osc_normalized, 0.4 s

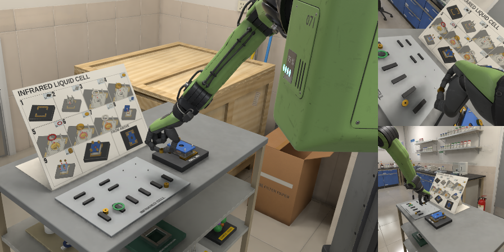R 263 -562 86, -5 3 -100, 92 -40 -5, 3, tips 18 34 106, 19 58 108, 7 45 63, -10 43 56. Base. Camera 320 457 658, -12 -90 -42, -99 10 7

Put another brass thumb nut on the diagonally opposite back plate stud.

[-0.330, -0.342, -0.036, -0.022, 0.112, 0.048, 1.00, 0.000, 0.000, 0.000, 0.000, 0.000, 0.000, 0.000, 0.000, 0.000, 0.000, 0.000, 0.000, 0.000, 0.000, 0.000]
